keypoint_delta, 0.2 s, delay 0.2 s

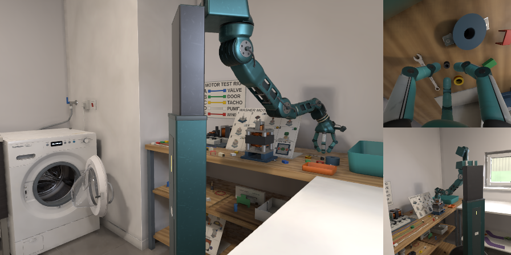R 690 242 1228, -1 100 0, -100 -1 4, 32, tips 0 -24 152, 21 12 152, -21 12 152. Base. Camera 296, 0 10 99, 100 0 0

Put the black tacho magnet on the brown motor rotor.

R499509499506499501497499501i499500500m501500500 B500500500
